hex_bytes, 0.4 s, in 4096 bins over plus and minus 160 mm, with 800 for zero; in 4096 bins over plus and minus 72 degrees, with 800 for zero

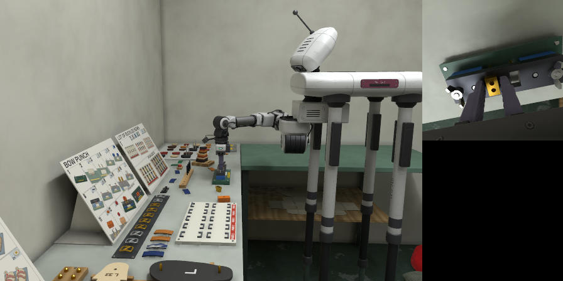R 48 449 1678, 0 100 0, 8 0 100, 24. Base. Camera 516, 0 18 98, 100 1 0

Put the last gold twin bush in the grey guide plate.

8057A07038017FE87EB3B800800800
